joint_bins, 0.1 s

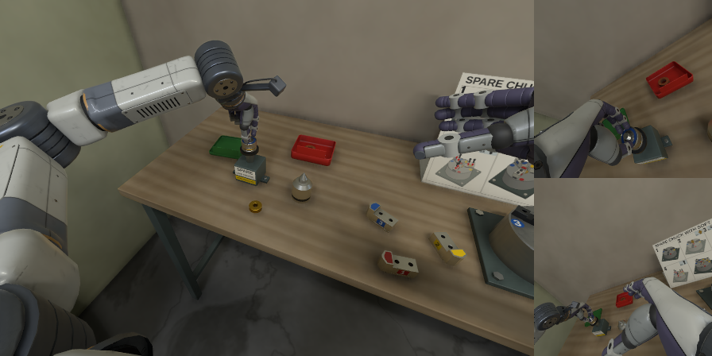R joints 75 42 -33 141 -118 84 -58, 421 -43 1183, 21 88 -42, 97 -22 1, 96, tips 15 -12 123, 21 106 124, 4 106 125, -13 107 122, -28 104 102. L joints 91 60 -78 107 62 -83 59, 589 299 984, 1 0 -100, -97 -22 -1, 19, tips 15 -30 124, 24 -64 125, 6 -64 125, -10 -40 65, -21 -39 58. Torso joints 601. Camera 126 35 1319, 67 31 -68, 42 -91 0

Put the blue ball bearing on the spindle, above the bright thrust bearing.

128 128 128 128 128 128 128 255 128 128 128 128 128 128 128 128 128 128 128 128 128 128 128 129 132 132 131 137 132 113 101 128 132 129 128 123 128 128 123 128 128 128 128 128 128 128 128
